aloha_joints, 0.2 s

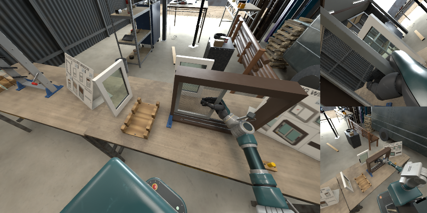R joints 35 23 -42 78 136 -40 -7, 573 81 176, -32 95 7, 94 31 12, 0, tips 15 39 124, 21 50 125, 3 49 124, -12 48 121, -27 48 109. Torso joints 648. Base. Head 36 50. Camera 115 42 604, 51 38 -77, 59 -81 0
[0.617, 0.407, -0.735, 1.359, 2.382, -0.705, -0.130, 0.00, 0.015, 0.039, 0.124, 0.021, 0.050, 0.125, 0.003, 0.049, 0.124, -0.012, 0.048, 0.121, -0.027, 0.048, 0.109, 0.648, 0.000, 0.000, 0.000, 0.628, 0.881]

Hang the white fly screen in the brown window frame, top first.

[0.617, 0.401, -0.740, 1.362, 2.378, -0.699, -0.129, 0.01, 0.015, 0.050, 0.120, 0.020, 0.042, 0.122, 0.004, 0.046, 0.124, -0.012, 0.046, 0.121, -0.027, 0.048, 0.109, 0.647, 0.000, 0.000, 0.001, 0.628, 0.881]
